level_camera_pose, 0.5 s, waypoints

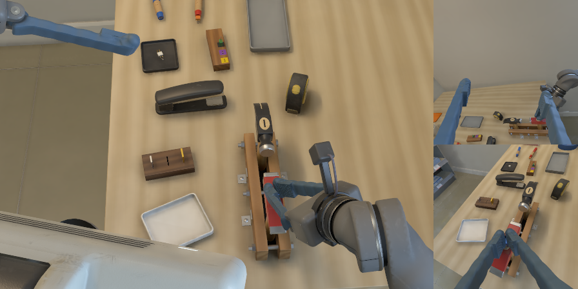R 84 824 483, -42 65 63, 83 0 55, 1. L -111 423 506, 91 28 29, 15 44 -89, 124. Camera 1762, -1 82 57, 100 1 0
R521706371458565563583500555001 L472606377591528529515544411124

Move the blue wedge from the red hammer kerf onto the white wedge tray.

R521699371458565563583500555000
